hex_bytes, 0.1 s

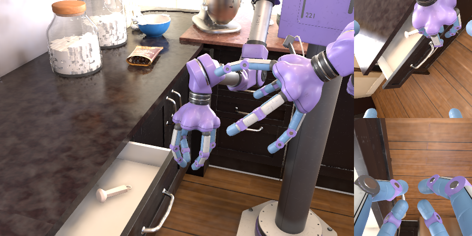R 45 665 884, -11 97 -23, 47 -15 -87, 29, tips 0 -24 179, 25 0 180, 0 24 180, -25 0 180. L 167 418 753, -69 67 27, 42 7 90, 195, tips 0 110 179, 110 0 179, 0 -110 179, -110 0 179. Camera 1555, 0 51 86, 100 0 0

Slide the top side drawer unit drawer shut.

8387D58FA800800800E9A8007E47F58058007EB80080C7EB7FB8007EB800800800800800800000800800800800800800800800800800800800
